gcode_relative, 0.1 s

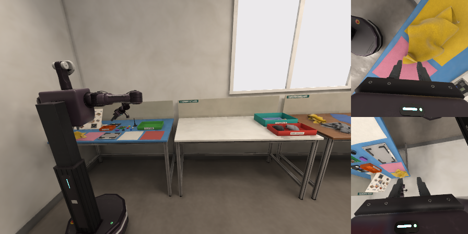R 330 -160 1118, 8 76 -64, -99 11 0, 40. L 536 435 952, 0 0 -100, 81 59 0, 40. Base. Camera -954 -913 1512, 95 10 -29, 8 -99 -6

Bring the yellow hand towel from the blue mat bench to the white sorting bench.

T2 G91 G1 X-0.1 Y-0.7 Z-2.7 A0.0 B0.0 C3.6 S40.4
